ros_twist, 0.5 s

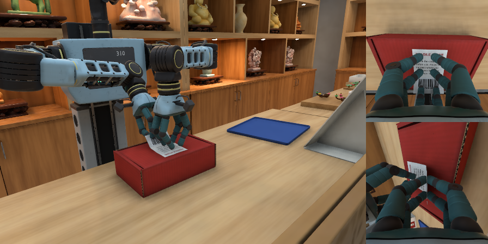R 424 -10 105, 64 0 -77, -77 0 -64, 0, tips 18 -5 130, 19 5 130, -19 5 129, -19 -6 130. L 495 -5 102, 0 1 -100, 1 -100 -1, 13, tips 19 15 131, 19 -15 131, -19 -15 131, -19 14 131. Base. Camera 1019 -364 342, -76 58 -28, 61 79 -4

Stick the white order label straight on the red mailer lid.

right_twist: {linear: {x: -0.001, y: 0.001, z: -0.002}, angular: {x: 0.00, y: 0.01, z: 0.00}}
right_gripper: {position: 0.000}
right_thumb: {thumb_x: 0.000, thumb_y: 0.000, thumb_z: 0.000}
right_index: {index_x: 0.000, index_y: 0.000, index_z: 0.000}
right_middle: {middle_x: 0.000, middle_y: 0.000, middle_z: 0.000}
right_ring: {ring_x: 0.000, ring_y: 0.000, ring_z: 0.000}
left_twist: {linear: {x: -0.003, y: -0.001, z: -0.030}, angular: {x: -0.01, y: 0.01, z: 0.00}}
left_gripper: {position: 0.014}
left_thumb: {thumb_x: 0.000, thumb_y: 0.000, thumb_z: 0.000}
left_index: {index_x: 0.000, index_y: 0.000, index_z: 0.000}
left_middle: {middle_x: 0.000, middle_y: 0.000, middle_z: 0.000}
left_ring: {ring_x: 0.000, ring_y: 0.002, ring_z: -0.001}
cmd_vel: {linear: {x: 0.000, y: 0.000}, angular: {z: 0.000}}
